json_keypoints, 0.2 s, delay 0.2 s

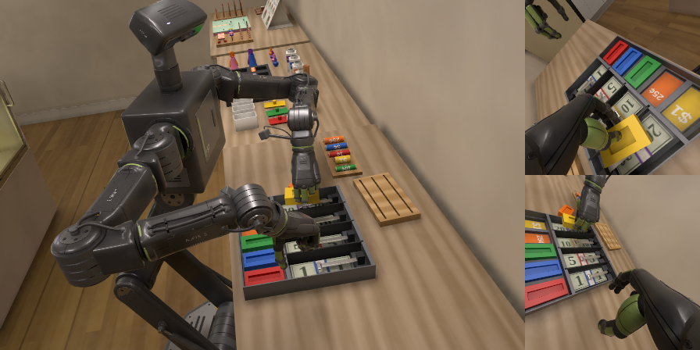R 353 -344 181, 1 0 -100, 63 78 0, 59, tips 15 10 124, 24 84 125, 7 84 126, -10 40 66, -21 39 59. L 334 -10 97, -3 26 -96, -10 96 26, 8, tips 15 -35 125, 24 -58 126, 6 -58 125, -10 -43 56, -22 -42 51. Base. Camera 469 -1063 847, -19 83 -53, 98 14 -12
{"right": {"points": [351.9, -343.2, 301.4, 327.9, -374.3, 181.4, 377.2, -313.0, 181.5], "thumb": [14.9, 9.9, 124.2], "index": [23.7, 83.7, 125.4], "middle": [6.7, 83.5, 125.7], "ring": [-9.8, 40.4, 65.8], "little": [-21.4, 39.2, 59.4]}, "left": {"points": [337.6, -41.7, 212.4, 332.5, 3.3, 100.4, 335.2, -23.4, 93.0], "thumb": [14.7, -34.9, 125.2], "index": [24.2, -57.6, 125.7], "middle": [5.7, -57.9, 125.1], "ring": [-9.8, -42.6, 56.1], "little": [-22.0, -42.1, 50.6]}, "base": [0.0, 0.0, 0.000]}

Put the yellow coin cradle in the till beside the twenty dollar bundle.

{"right": {"points": [351.8, -343.3, 301.4, 328.1, -374.2, 181.3, 377.1, -313.1, 181.5], "thumb": [14.9, 10.1, 124.2], "index": [23.7, 83.5, 125.4], "middle": [6.7, 83.4, 125.6], "ring": [-9.8, 40.6, 65.6], "little": [-21.1, 39.3, 59.1]}, "left": {"points": [323.7, -76.2, 212.0, 312.2, -36.1, 99.1, 317.3, -55.3, 93.6], "thumb": [18.0, -63.2, 113.4], "index": [20.8, -43.2, 119.9], "middle": [5.2, -45.5, 119.2], "ring": [-9.9, -42.8, 56.1], "little": [-21.5, -41.7, 51.0]}}
